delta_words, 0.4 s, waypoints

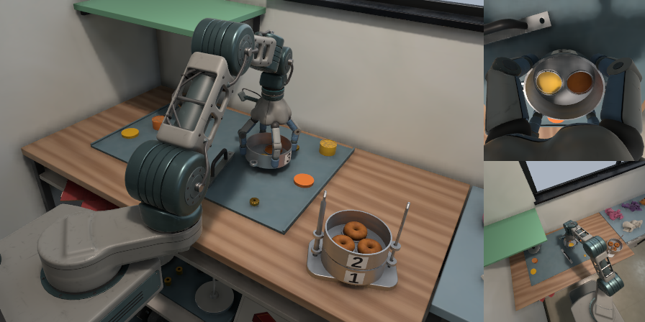R 89 608 999, -1 100 0, 98 1 19, 125, tips 0 -72 158, 72 0 158, 0 72 158, -72 0 158. Base. Camera 667, 1 55 84, 100 -2 0

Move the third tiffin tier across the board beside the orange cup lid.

R right 1 down 1 near 1 tipaway 0 close 15t500521500i468500499m500467499r532500499 B500500500
